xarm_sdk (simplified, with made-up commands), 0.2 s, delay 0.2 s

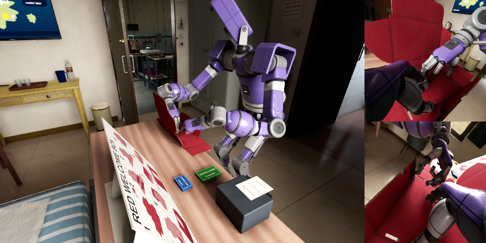R 520 -43 775, 2 2 -100, 7 100 2, 96, tips 16 -8 123, 21 106 124, 4 107 125, -13 107 122. L 477 59 800, -25 -65 -71, -93 36 0, 29, tips 16 -25 125, 24 -69 125, 6 -69 125, -10 -41 66. Base. Camera 906 816 1254, -41 -81 -43, -89 46 -2
right.set_servo_cartesian([519.8, -43.3, 775.4, 178.7, 0.8, 175.7])
right.set_gripper_position(850)
right.move_thumb(15.8, -8.0, 122.9)
right.move_index(21.2, 105.9, 124.2)
right.move_middle(4.0, 106.6, 125.2)
right.move_ring(-12.5, 106.9, 121.7)
left.set_servo_cartesian([477.2, 58.9, 800.2, -179.9, -44.5, -111.4])
left.set_gripper_position(260)
left.move_thumb(16.1, -25.0, 125.0)
left.move_index(23.6, -69.5, 125.5)
left.move_middle(6.4, -69.4, 125.5)
left.move_ring(-9.7, -40.8, 66.2)
base.move(0.0, 0.0, 0.0)

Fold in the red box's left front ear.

right.set_servo_cartesian([517.9, -45.7, 764.2, 180.9, 0.0, 175.8])
right.set_gripper_position(848)
right.move_thumb(17.4, -8.0, 123.1)
right.move_index(21.0, 106.7, 123.5)
right.move_middle(4.0, 103.7, 127.1)
right.move_ring(-12.6, 106.8, 121.7)
left.set_servo_cartesian([523.1, 122.4, 804.2, -180.0, -44.7, -98.6])
left.set_gripper_position(274)
left.move_thumb(16.1, -24.1, 125.2)
left.move_index(23.6, -69.6, 125.5)
left.move_middle(6.3, -69.6, 125.5)
left.move_ring(-9.7, -40.8, 65.8)
base.move(0.0, -0.1, 0.0)
